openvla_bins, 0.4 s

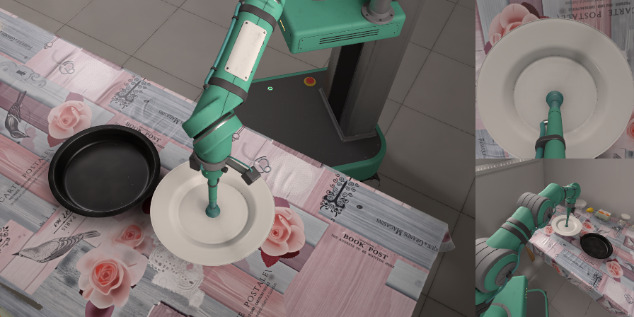R -55 115 1211, -3 56 82, -45 73 -52, 0. Camera 1908, 3 -56 -83

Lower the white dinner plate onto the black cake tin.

63 94 139 128 128 128 0
